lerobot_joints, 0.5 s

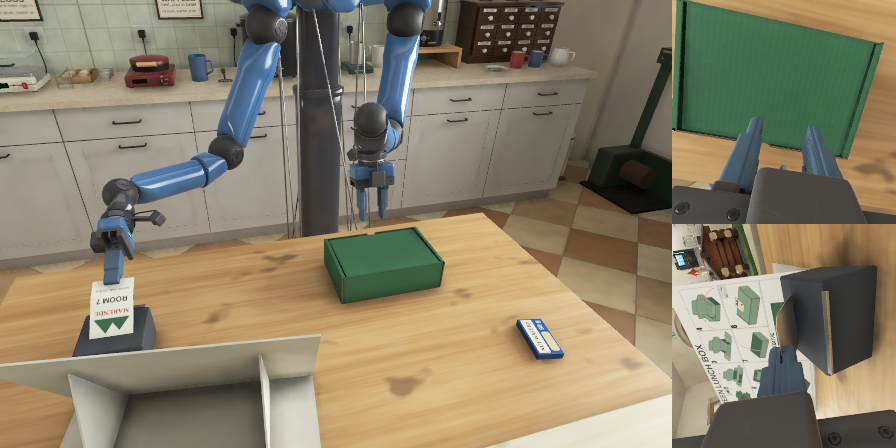R joints 56 27 70 57 -56 25, 575 -665 134, 92 -11 -38, -38 4 -92, 0. L joints -35 34 88 -7 -112 28, 551 -88 164, 21 -1 -98, -8 -100 0, 40. Torso joints 643. Base. Camera 1356 -493 683, -80 31 -52, 35 94 2
{"right_j1.pos": 55.7, "right_j2.pos": 26.6, "right_j3.pos": 70.2, "right_j4.pos": 57.0, "right_j5.pos": -56.1, "right_j6.pos": 25.2, "right_grip.pos": 0, "left_j1.pos": -35.3, "left_j2.pos": 33.6, "left_j3.pos": 88.5, "left_j4.pos": -6.7, "left_j5.pos": -111.7, "left_j6.pos": 27.6, "left_grip.pos": 42, "t1.pos": 642.6, "forward.pos": 0.0, "left.pos": 0.0, "turn_left.pos": 0.0}

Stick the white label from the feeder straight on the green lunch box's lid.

{"right_j1.pos": 55.1, "right_j2.pos": 27.9, "right_j3.pos": 74.3, "right_j4.pos": 50.5, "right_j5.pos": -60.5, "right_j6.pos": 32.6, "right_grip.pos": 0, "left_j1.pos": -35.3, "left_j2.pos": 33.5, "left_j3.pos": 88.5, "left_j4.pos": -6.7, "left_j5.pos": -111.7, "left_j6.pos": 27.6, "left_grip.pos": 42, "t1.pos": 642.7, "forward.pos": -0.2, "left.pos": 0.1, "turn_left.pos": 0.0}
